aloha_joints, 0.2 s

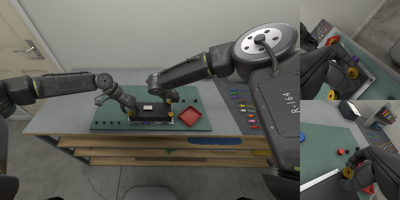R joints 110 9 -132 95 83 -80 143, 531 -100 92, 0 0 -100, 50 -87 0, 32, tips 13 17 105, 20 61 105, 5 61 105, -9 34 55, -18 33 50. L joints 92 45 -108 101 121 -50 -60, 458 101 92, -1 1 -100, 18 98 1, 32, tips 13 -17 104, 20 -62 106, 6 -61 105, -8 -34 55, -18 -33 50. Torso joints 745. Base. Head 0 49. Camera 133 3 562, 66 0 -75, 0 -100 0
[1.610, 0.780, -1.889, 1.767, 2.107, -0.880, -1.042, 0.39, 0.013, -0.017, 0.104, 0.020, -0.062, 0.106, 0.006, -0.061, 0.105, -0.008, -0.034, 0.055, -0.018, -0.033, 0.050, 1.917, 0.164, -2.303, 1.660, 1.449, -1.389, 2.498, 0.39, 0.013, 0.017, 0.105, 0.020, 0.061, 0.105, 0.005, 0.061, 0.105, -0.009, 0.034, 0.055, -0.018, 0.033, 0.050, 0.745, 0.000, 0.000, 0.000, 0.001, 0.850]

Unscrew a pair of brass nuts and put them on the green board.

[1.578, 0.734, -1.845, 1.690, 2.172, -1.018, -1.256, 0.27, 0.013, -0.022, 0.105, 0.020, -0.055, 0.106, 0.006, -0.057, 0.105, -0.008, -0.034, 0.055, -0.018, -0.033, 0.050, 1.923, 0.097, -2.336, 1.563, 1.610, -1.424, 2.592, 0.28, 0.013, 0.021, 0.105, 0.020, 0.058, 0.105, 0.005, 0.057, 0.105, -0.009, 0.034, 0.055, -0.018, 0.033, 0.050, 0.745, 0.000, 0.000, 0.000, 0.000, 0.850]
